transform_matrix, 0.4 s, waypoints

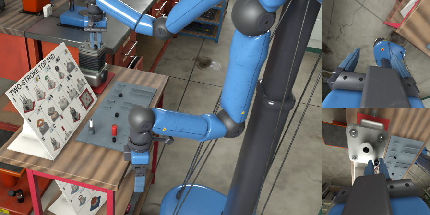R 609 -355 1020, 0 0 -100, -99 -16 0, 19. L 347 347 940, 0 0 -100, 17 -99 0, 94. Base. Camera 309 1145 1775, -1 -81 -58, -100 -4 8
right matrix: 0.156 -0.988 0.001 0.609 -0.988 -0.156 0.002 -0.355 -0.002 -0.001 -1.000 1.020; gripper: 0.019
left matrix: 0.985 0.171 -0.002 0.347 0.171 -0.985 0.001 0.347 -0.002 -0.001 -1.000 0.940; gripper: 0.094
base: 0.000 0.000 0.000

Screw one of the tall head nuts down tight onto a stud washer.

right matrix: 0.888 -0.460 -0.001 0.609 -0.460 -0.888 0.002 -0.355 -0.002 -0.001 -1.000 1.019
left matrix: 0.985 0.171 -0.002 0.348 0.171 -0.985 0.001 0.347 -0.002 -0.001 -1.000 0.940
